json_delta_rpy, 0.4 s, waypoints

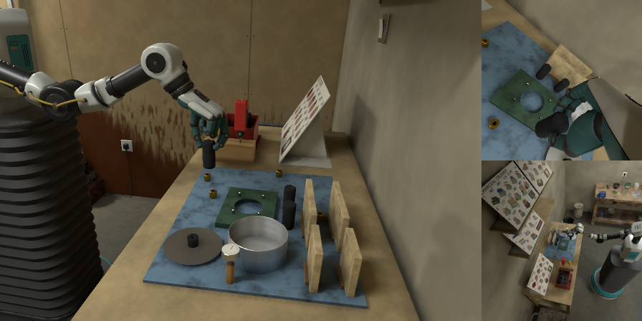R 711 -182 207, 0 0 -100, 100 5 0, 25, tips 15 26 125, 24 66 126, 7 66 125, -10 41 57, -21 40 52. Base. Camera 909 -946 505, -14 91 -40, 99 16 3

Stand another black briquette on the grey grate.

{"arm": {"position": {"x": -5.5, "y": 5.9, "z": 97.2}, "rotation": {"roll": 0.0, "pitch": -0.1, "yaw": 2.1}, "grip": 0.11, "thumb": {"thumb_x": 2.0, "thumb_y": 13.1, "thumb_z": -3.0}, "index": {"index_x": -1.4, "index_y": -6.9, "index_z": -1.8}, "middle": {"middle_x": -0.1, "middle_y": -4.7, "middle_z": -1.7}, "ring": {"ring_x": -1.0, "ring_y": 1.1, "ring_z": -1.2}, "little": {"little_x": -0.2, "little_y": 1.3, "little_z": -0.9}}, "base": {"forward": 0.0, "left": 0.1, "turn_left": 0.0}}
